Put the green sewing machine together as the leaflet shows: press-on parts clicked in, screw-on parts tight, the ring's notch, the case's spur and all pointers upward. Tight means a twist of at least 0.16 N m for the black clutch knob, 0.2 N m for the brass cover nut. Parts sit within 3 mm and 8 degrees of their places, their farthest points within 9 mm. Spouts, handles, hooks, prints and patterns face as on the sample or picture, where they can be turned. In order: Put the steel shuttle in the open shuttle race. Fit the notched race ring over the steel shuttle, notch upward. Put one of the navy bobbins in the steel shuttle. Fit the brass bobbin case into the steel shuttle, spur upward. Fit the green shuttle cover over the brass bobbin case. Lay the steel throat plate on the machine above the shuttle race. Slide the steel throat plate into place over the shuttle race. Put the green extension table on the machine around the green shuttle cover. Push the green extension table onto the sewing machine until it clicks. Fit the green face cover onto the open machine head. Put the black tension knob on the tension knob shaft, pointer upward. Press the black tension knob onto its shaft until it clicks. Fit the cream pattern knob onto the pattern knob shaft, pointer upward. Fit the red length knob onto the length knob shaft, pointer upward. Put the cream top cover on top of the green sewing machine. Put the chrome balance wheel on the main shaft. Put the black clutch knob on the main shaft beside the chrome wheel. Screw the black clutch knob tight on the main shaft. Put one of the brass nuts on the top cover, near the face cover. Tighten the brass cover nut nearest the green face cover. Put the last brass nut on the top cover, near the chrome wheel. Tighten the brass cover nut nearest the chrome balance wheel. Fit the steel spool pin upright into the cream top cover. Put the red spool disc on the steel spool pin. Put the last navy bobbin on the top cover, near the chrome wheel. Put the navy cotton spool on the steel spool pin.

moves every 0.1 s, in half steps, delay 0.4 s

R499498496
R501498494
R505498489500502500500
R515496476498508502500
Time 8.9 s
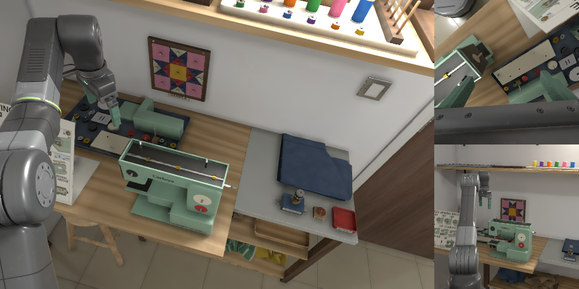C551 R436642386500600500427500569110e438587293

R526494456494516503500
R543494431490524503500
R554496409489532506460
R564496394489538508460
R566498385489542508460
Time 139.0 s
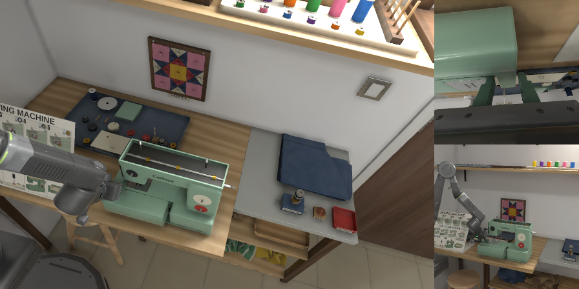C551 R438701365516576563403500524038e392570319

R469502506
R481514502
R491530495
R495544491
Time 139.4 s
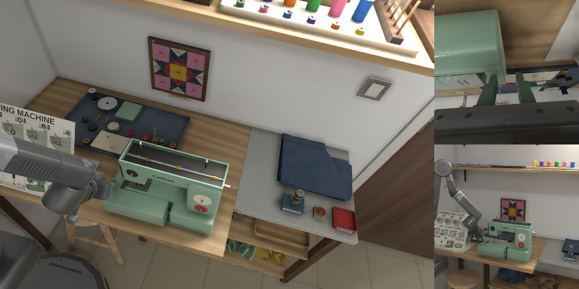C551 R431700365516576563403500524008e387568318

R497548490
R495542491
R497528492
R498514497
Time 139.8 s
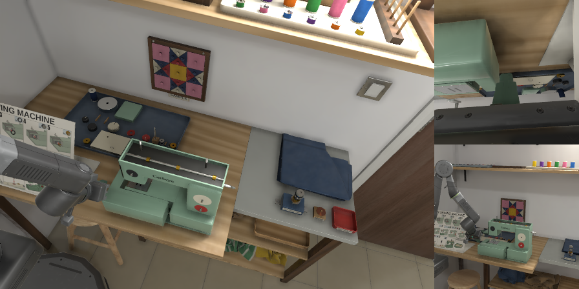C551 R429705365516576563403500524000e390570319

hold
hold
hold
hold
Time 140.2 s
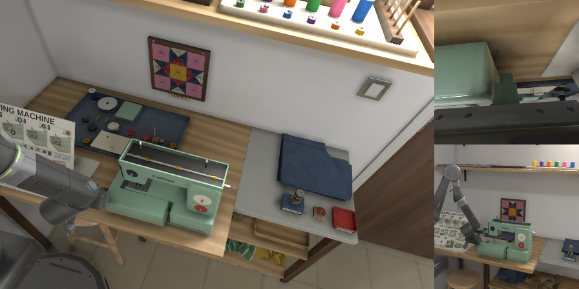C551 R429713363516576563403500524000e402576321

hold
hold
R498500501
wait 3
R500498500
R504498499
R506498498
R508500497
R508500497
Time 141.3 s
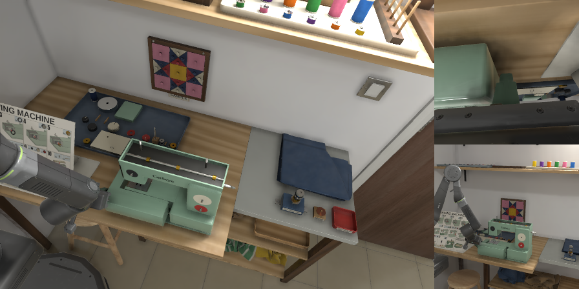C551 R429713364515576563403500524000e402576321

R508500497
R508498497
R508498497
R508498497
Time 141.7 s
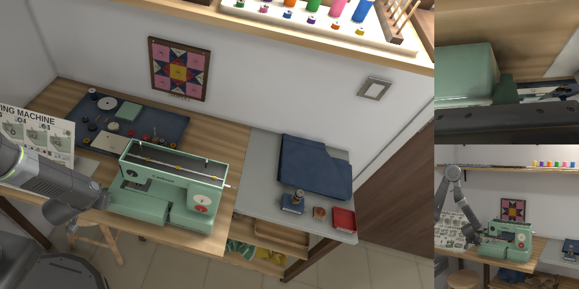C551 R430713363515576563403500524000e403576321

R506500498
R504500499
R502498499
R502498499
